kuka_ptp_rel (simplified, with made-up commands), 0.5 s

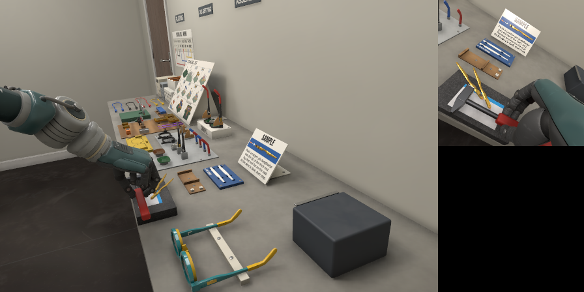R joints 66 82 -105 118 23 -31 80, 438 -287 70, 3 15 -99, 100 -2 3, 11, tips 14 33 125, 23 59 125, 5 59 125, -10 43 56, -22 42 51. Torso joints 766. Base. Camera 405 -908 382, 33 88 -35, 92 -37 -7

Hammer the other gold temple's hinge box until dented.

PTP_REL {A1 -0.04, A2 -0.23, A3 -0.02, A4 -0.31, A5 -0.05, A6 0.10, A7 0.09}
GRIP(0.6)
SET_thumb({thumb_x -1.2, thumb_y 0.0, thumb_z 0.1})
